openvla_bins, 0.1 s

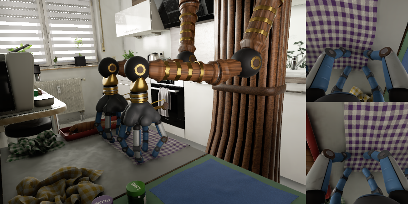R -161 140 885, 5 97 22, -14 22 -96, 60, tips 0 -40 179, 40 0 179, 0 40 179, -40 0 179. L -36 172 717, 5 97 22, 99 -2 -15, 61, tips 0 40 179, 40 0 179, 0 -40 178, -40 0 179. Base. Camera 1100, -5 -97 -22

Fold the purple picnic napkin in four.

127 129 127 128 128 128 78 128 128 128 128 128 128 128 128 128 128 128 128 127 128 127 128 128 128 80 128 128 128 128 128 128 128 128 128 128 128 128 128 128 128
